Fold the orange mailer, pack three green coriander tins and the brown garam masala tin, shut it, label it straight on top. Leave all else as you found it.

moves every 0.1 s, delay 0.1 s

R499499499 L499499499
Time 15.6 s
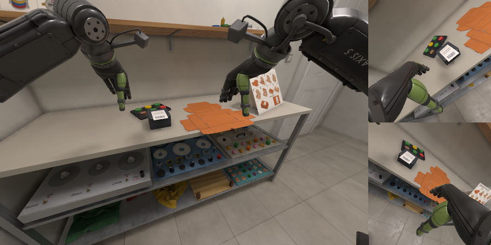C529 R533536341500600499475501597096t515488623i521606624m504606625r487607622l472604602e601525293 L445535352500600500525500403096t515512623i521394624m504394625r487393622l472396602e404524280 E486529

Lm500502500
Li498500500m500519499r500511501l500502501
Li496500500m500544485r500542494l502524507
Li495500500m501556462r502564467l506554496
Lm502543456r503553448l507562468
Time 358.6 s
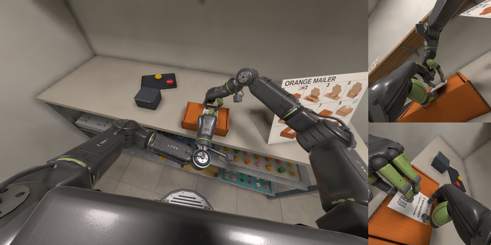C554 R530621360500600500405500532020t516521624i516567624m506543571r490541563l478539557e592578292 L527617342520555581487584447027t515478624i524436625m506436625r490459562l478460558e440599309 E508554

Rr500500501 L499499497r500500502l501500501
Ri499506501m500500501 L497499492t500498500r500500502l501500501
L496499486t500496500l500500501e497509494
Re501501499 L494499484t500495500e495515489
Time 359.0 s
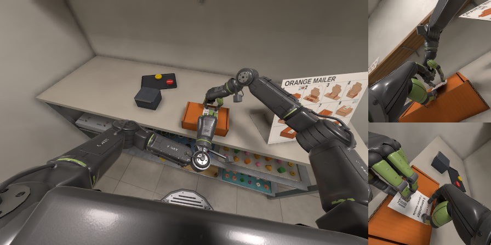C554 R530621360500600500405500532020t516521624i516567624m507543572r490541564l479539558e592578292 L526616340520555581486584447026t515477624i524436625m506436625r490459565l479461559e440599309 E508554

L491498485500501500500t500495500r500501501e490516486
L480497491499505500500e470508490
L467497500497509501500e450492498
L456496507496513501500e434475503
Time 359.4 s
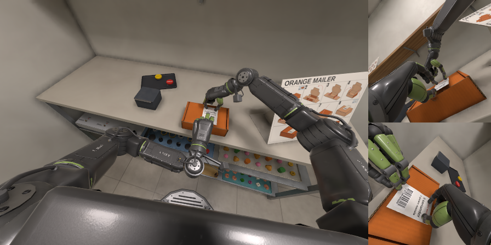C554 R530621361500600500405500532020t516521624i515568624m507543573r490541564l479539558e592577292 L520616335524556579483583447020t515471624i524436625m506436625r490460566l478461560e434605305 E508554

R499506498l500500501 L451494511495515502500e426462500
R500500498m500500501r500500501 L450493513492514504500e428455494
R499494497 L452491516490511505500e434449489
R498491490 L454488518488509507500
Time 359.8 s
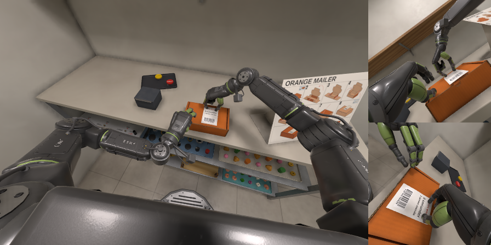C554 R531621360500600500405501532021t515521624i515570625m507543573r490541565l479539559e593577292 L501613339536565567468576444020t515471624i524436625m506436625r490460566l478461560e404590303 E508554

R497492483t500499500i500503500m500500501r500500501 L455486519487508509500
R497498482i500501500 L457487517487507509500
R499501490 L474491510492505505500
hold
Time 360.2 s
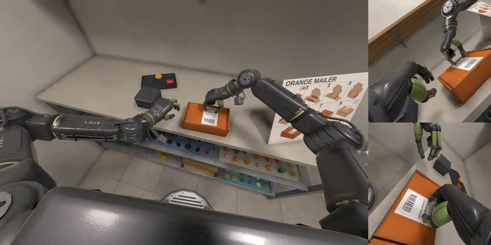C554 R529619354500600500405500532023t515520624i515574625m507543574r490540566l479539559e596577289 L482609347534579550454561435020t515471624i524436625m506435625r490460566l478461560e383568294 E508554

hold
L501500500
R500498498
hold
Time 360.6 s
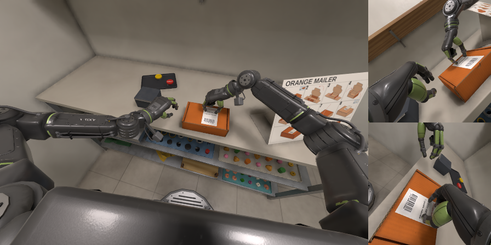C554 R529620354500600500405500532023t515520624i515574625m507543574r490540566l479539559e596577289 L481609347534580549453560435020t515471624i524436625m506435625r490460566l478461560e381566292 E508554

hold
hold
R500506496 L482495508494503504500
R499511494 L467490515490505508500
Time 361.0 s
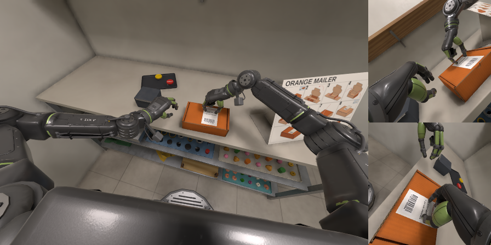C554 R529620354500600500405500532023t515520624i515574625m507543574r490540566l479539559e596577289 L481609347534581548452559435020t515471624i524436625m506435625r490460566l478461560e381566293 E508554

R499508495 L475489511493504505500
R500504496 L492494502
R500498497t500500501i501501501
R500491496
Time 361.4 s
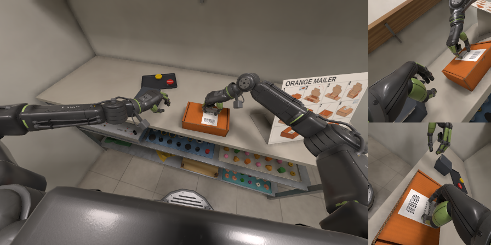C554 R529621353500600500405500532023t515520624i514573625m507543574r490540566l479539559e597578288 L472606351531587539446550432020t515471624i524436625m506435625r490460566l478461560e376557288 E508554

R498490490
R497494483
R497500482
R498504486
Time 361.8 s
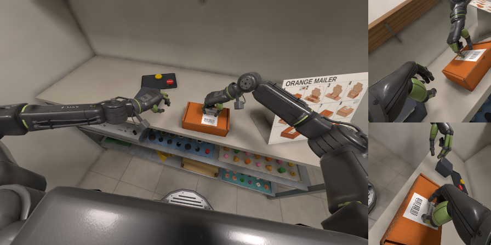C554 R528619348500600500405500532024t515520625i515574626m507543574r490540566l479539559e599578287 L472606351531587539446550432020t515471624i524436625m506435625r490460566l478461560e376557287 E508554

R499509493
R500510498
R500506499
R501503498500500500500
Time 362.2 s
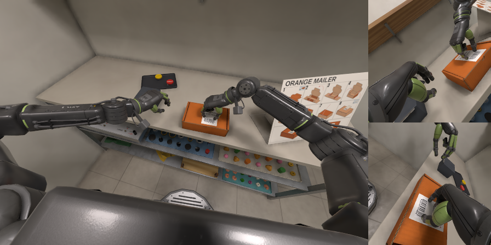C554 R527621346500600500405500532023t515520625i516573625m507543574r490540566l479539559e600579285 L472606351531587539446550432020t515471624i524436625m506435625r490460566l478461560e376557288 E508554

R501497497i499501500
R500490493t500500499
R497490486
R496498480
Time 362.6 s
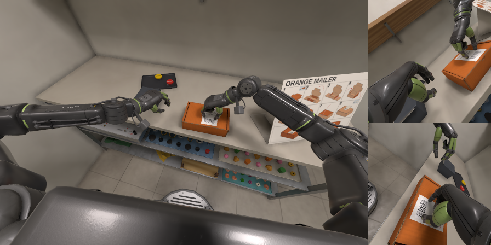C554 R527619344500600500405500532023t515520624i515574626m507543574r490540566l479539559e601579284 L472606351531587539446550432020t515471624i524436625m506435625r490460566l478461560e376557287 E508554

R497507485
R500511494
R501508499
R501502500
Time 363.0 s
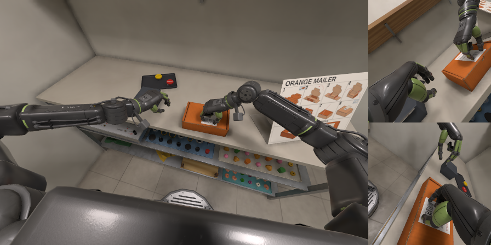C554 R525622340499600500405499532023t515520624i515573625m507543574r490540566l479539559e603580282 L472606351531587539446550432020t515471624i524436625m506435625r490460566l478461560e376557288 E508554

R502490500i500501500
R504477499500501499500e504486503
R516469496501504501500
R530472491501508502500
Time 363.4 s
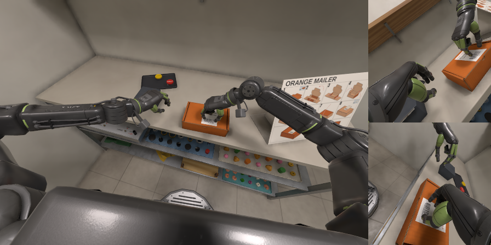C554 R527616339500600500406500533024t515520624i515574625m507543574r490540566l479539559e603578282 L472606351531587539446550432020t515471624i524436625m506435625r490460566l478461560e376557287 E508554

R542479488501512502500
R547486487501513502500
R548490487501513503500
R547490488501513503500
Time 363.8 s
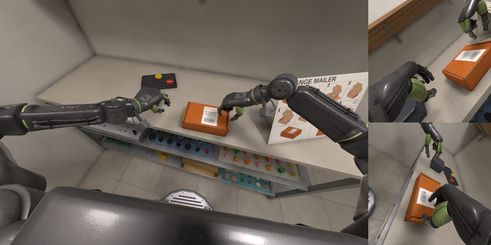C554 R544608335497600503413496549024t515520624i515574625m507543574r490540566l479539559e615573271 L472606351531587539446550432020t515471624i524436625m506435625r490460566l478461560e375557288 E508554

R547490489501513502500
R545490489501513502500
R537492490501511502500
R527494492501508501500
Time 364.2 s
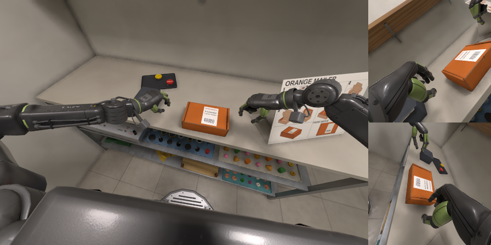C554 R564604331494600505424492565024t515520624i515574625m507543574r490540566l479539559e625568253 L472606351531587539446550432020t515471624i524436625m506435625r490460566l478461560e375557288 E508554

R514496495
hold
hold
R499500500
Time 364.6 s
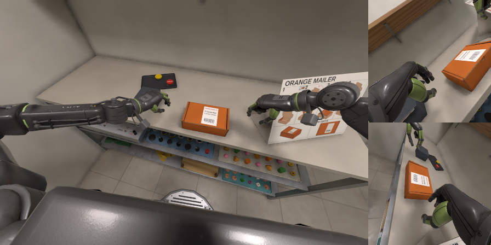C554 R569603329494600506428491568024t515520624i515574625m507543574r490540566l479539559e627566246 L472606351531587539446550432020t515471624i524436625m506435625r490460566l478461560e375557288 E508554

hold
R500499499
hold
hold
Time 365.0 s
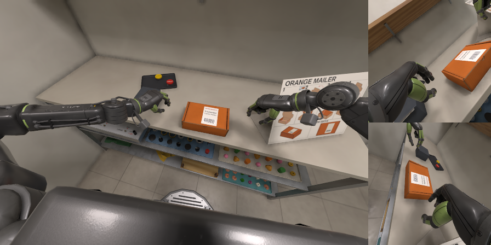C554 R569603329494600506428491568024t515520624i515574625m507543574r490540566l479539559e627566246 L472606351531587539446550432020t515471624i524436625m506435625r490460566l478461560e375557288 E508554

R499499499
hold
hold
hold
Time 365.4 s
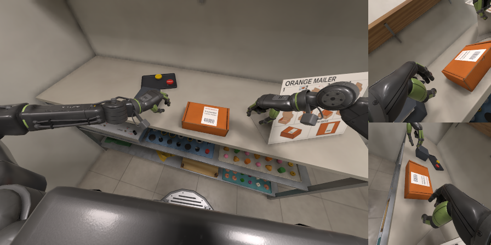C554 R569603329494600506428491568024t515520624i515574625m507543574r490540566l479539559e627566246 L472606351531587539446550432020t515471624i524436625m506435625r490460566l478461560e376557288 E508554

done
